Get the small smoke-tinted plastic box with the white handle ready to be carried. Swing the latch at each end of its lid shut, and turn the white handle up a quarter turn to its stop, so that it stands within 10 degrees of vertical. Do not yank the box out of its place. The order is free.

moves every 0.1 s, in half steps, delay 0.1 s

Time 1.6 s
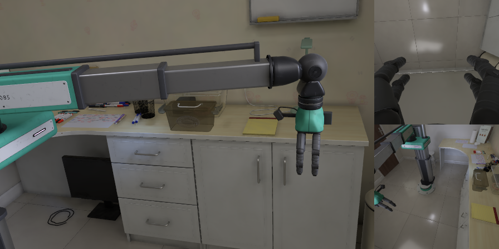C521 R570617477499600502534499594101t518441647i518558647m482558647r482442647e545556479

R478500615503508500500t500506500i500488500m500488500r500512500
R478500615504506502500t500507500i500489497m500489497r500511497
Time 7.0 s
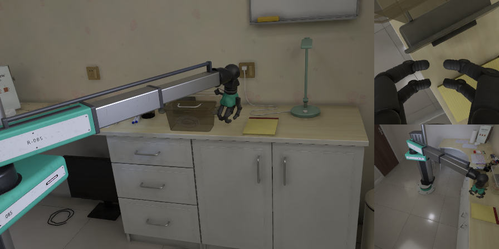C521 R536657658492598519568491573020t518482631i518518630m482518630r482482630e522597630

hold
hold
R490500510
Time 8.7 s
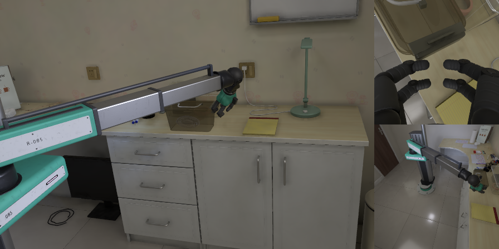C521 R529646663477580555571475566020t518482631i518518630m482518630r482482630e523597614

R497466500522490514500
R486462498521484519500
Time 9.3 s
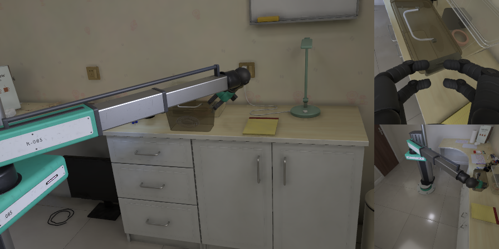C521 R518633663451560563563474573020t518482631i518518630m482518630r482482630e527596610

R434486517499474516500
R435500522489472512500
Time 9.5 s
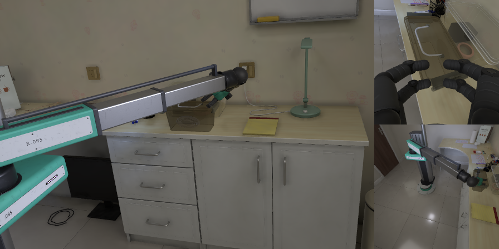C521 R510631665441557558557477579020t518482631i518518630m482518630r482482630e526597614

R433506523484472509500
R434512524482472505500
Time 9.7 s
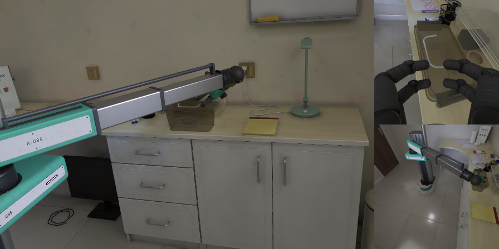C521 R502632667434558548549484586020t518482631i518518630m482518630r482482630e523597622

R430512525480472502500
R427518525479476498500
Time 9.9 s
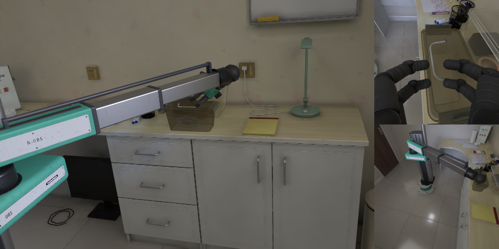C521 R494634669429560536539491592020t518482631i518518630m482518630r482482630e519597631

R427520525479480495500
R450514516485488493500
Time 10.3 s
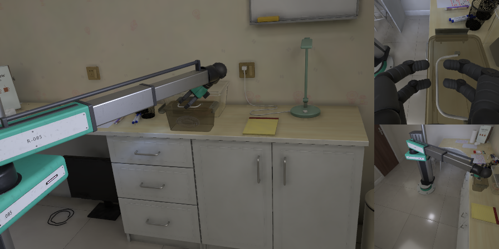C521 R483637673428566523530500595020t518482631i518518630m482518630r482482630e509596641

R498502501
hold
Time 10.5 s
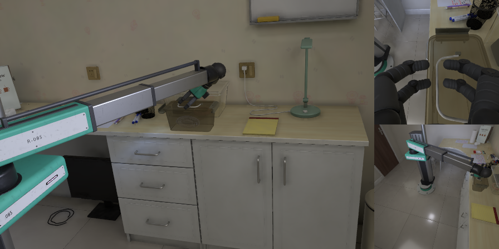C521 R483637673428566523530500595020t518482631i518518630m482518630r482482630e509597642

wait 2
R500502500
R500506500
R500508500
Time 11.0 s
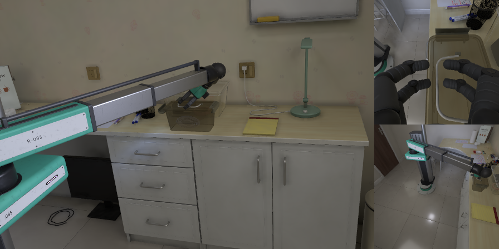C521 R483637673429566523530500595020t518482631i518518630m482518630r482482630e509597641

R502508499
R500500500
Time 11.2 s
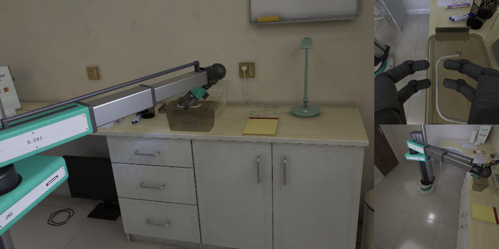C521 R483638673428566523530500595020t518482631i518518630m482519630r482482630e509598641

Rm500499501
hold
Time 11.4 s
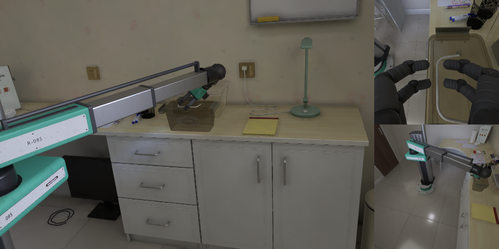C521 R483638673428566523530500595020t518482631i518518630m482519630r482482630e509598641

hold
Rr500499501
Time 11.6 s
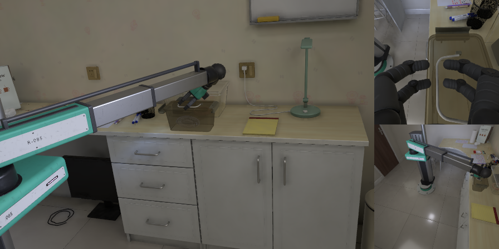C521 R483638673428566523530500595020t518482631i518518630m482518630r482482630e509598641

Rt500501500i500499500m500499501r500500501
Rt500505500i500495500m500495500r500504500
Rr500505500
Rt500504500i500495500m500495500r500505500
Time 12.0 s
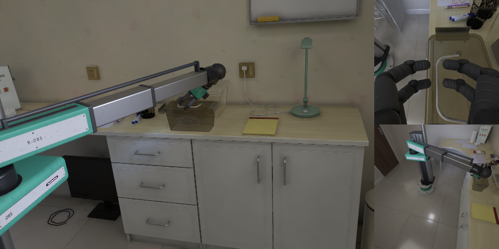C521 R483638673429566523530500595016t518484631i518516630m482517631r482483630e509598641

Rt500503500i500495500m500495500r500505500
Rt500503500i500495500m500495500r500505500
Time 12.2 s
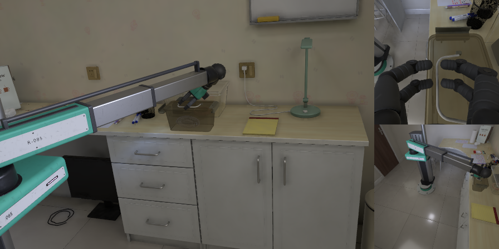C521 R483638673428566523530500595009t518487631i518513630m482513630r482487630e509598641

Rt500503500i500495500m500495500r500505500
Rt500504500i500495500m500495500r500505500
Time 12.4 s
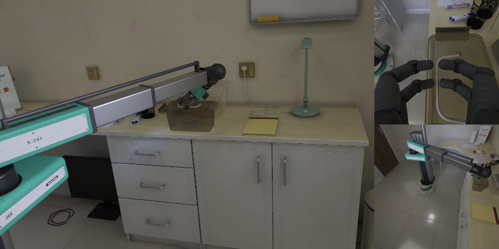C521 R483638673428566523530500595006t518489631i518510630m482511630r482489630e509598641

Rt500504500i500495500m500495500r500505500
Rt500504500i500496500m500501500r500505500
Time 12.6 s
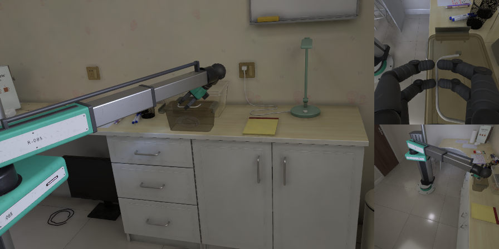C521 R483638673428566523530500595000t518491631i518507631m482509631r482492630e509598641

Rt500504500i500497500r500499500
Rt500500499i500498499m500497499r500502499
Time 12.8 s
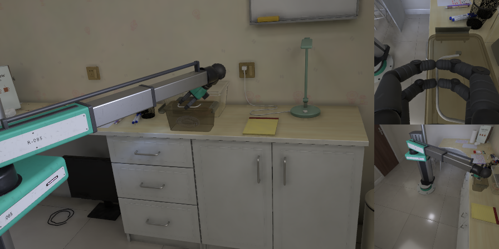C521 R483638673428566523530500595000t518493631i518506631m482510630r482492630e509598641

Rt500500498i500497497m500495498r500502498
R500498500501500502500t500500498
R500492500502500506500t500502498i500496498m500495498r500504498
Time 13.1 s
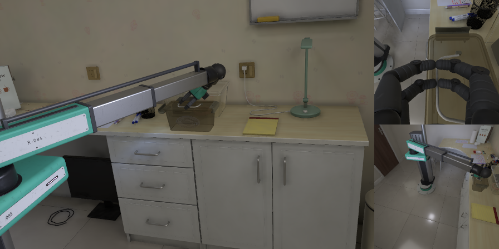C521 R483638673428566523530500595000t518492630i518506630m482509630r482492630e509598641

R503482500507500510500t500502499i500497499r500504499
R504476502514500512500m500496499
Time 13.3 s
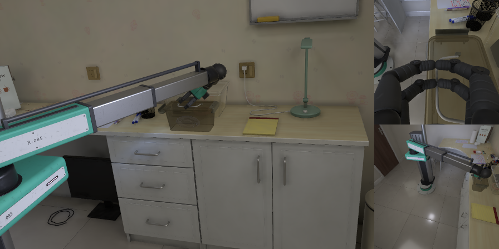C521 R483636673426563524530499595000t518492630i518505630m482508630r482492630e511598641

R505470507516500513500
R506468513519500513500
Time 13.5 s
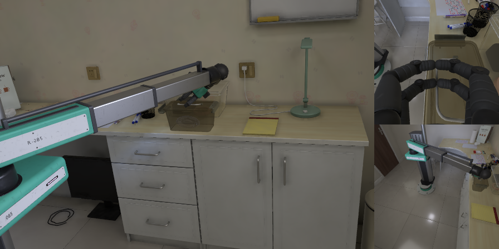C521 R484633673423557528530494595000t518492630i518505630m482508631r482492631e513598639

R507470517518500512500m500496498
R509472520517500510500
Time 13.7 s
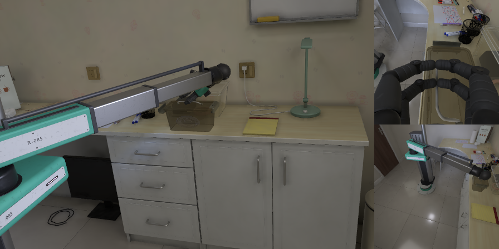C521 R484629675421552532531489595000t518492630i518505630m482508631r482492631e515598639

R509478523514500510500
R509484523510500508500
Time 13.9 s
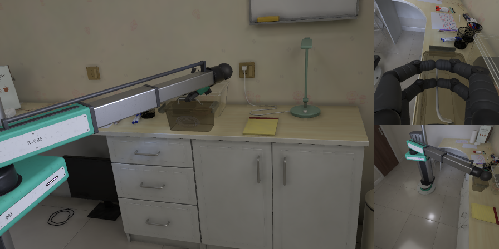C521 R485627678419547535531484594000t518492630i518505630m482508631r482492631e517598640

R508488521508500504500
R507490520
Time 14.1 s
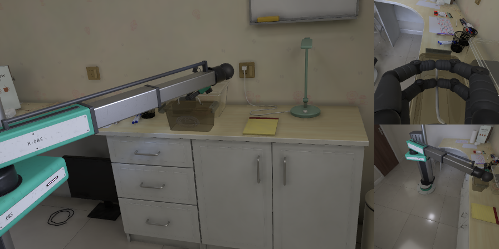C521 R486625680418545536531482593000t518492630i518505630m482508631r482492631e518598641

R504494517
R502496510501500502500
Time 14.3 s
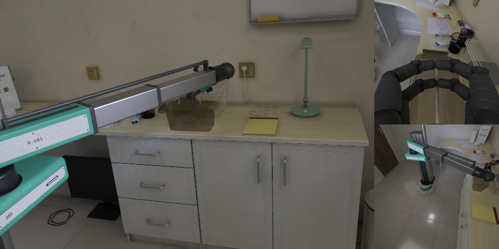C521 R487625682418544536531482593000t518492630i518505630m482508631r482492631e519597643

R502500506t500501499i500499499m500497498r500503498
Rt500498500i500503500m500501499r500499499
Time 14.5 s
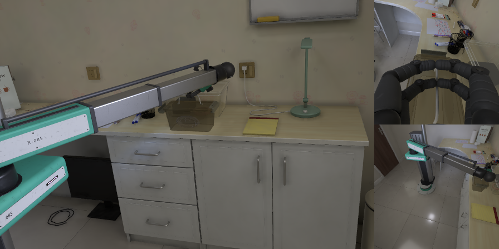C521 R487624683418543536531482593000t518492630i518505630m482508631r482492631e519598644

Rt500494500i500509500m500505499r500494499
Rt500494501i500509501m500506500r500493500
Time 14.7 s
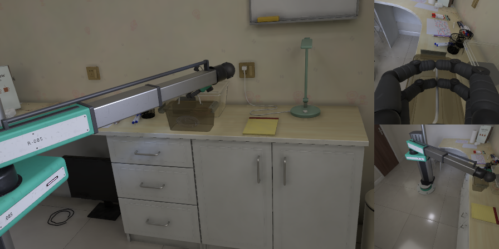C521 R487625683418543536531482593001t518490630i518508630m482509630r482491630e519598644

Rm500506501
hold
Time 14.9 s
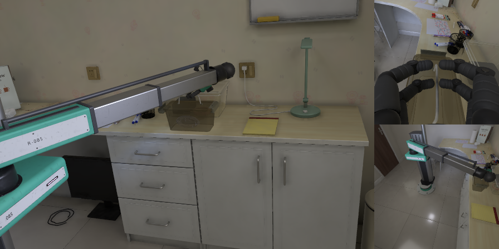C521 R487625683418543536531482593011t518486631i518513631m482513630r482487631e519598644

Rt500499500i500501500
hold
hold
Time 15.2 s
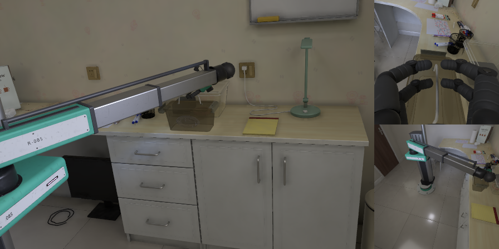C521 R487625683418544536531482593013t518486631i518514631m482515631r482486631e519598644

hold
R455492509515500497500t500496500i500504500m500504500r500496500
R412486518528500495500
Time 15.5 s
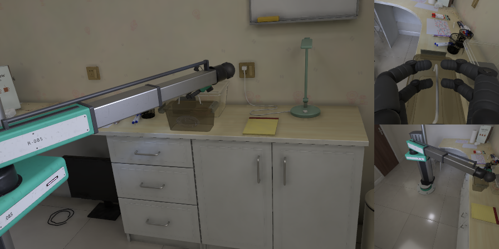C521 R483624684418542538531477592014t518485631i518515631m482515631r482485631e516598644

R400496514530502486500t500497500m500503500
R410510507528504478500
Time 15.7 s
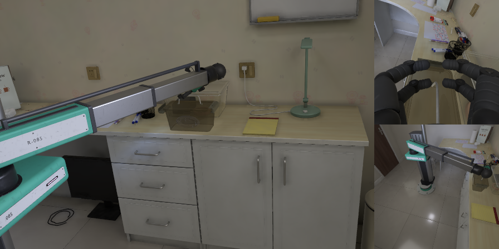C521 R472623686420542544530465589019t518482631i518518631m482518631r482482631e504598642

R410518504525504473500
R413522505521504471500
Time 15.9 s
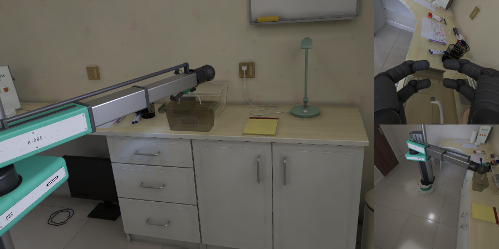C521 R462625687425545549527453584020t518482631i518518631m482518631r482482631e491598638

R414526507519502467500
R418528509516502467500
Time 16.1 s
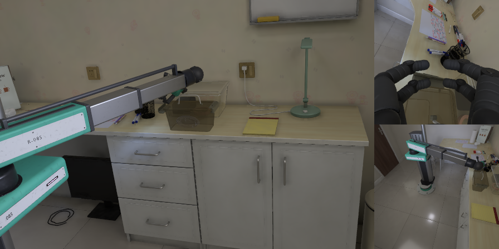C521 R453628688431550553522444580020t518482631i518518631m482518631r482482631e478598636

R426534510510502466500
R438540509504504463500
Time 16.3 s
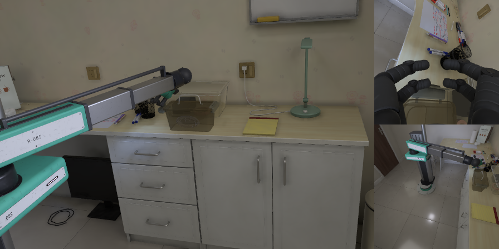C521 R446631689437554556517439578020t518482631i518518631m482518631r482482631e472598635

R455544509496506463500
R471544508492508464500
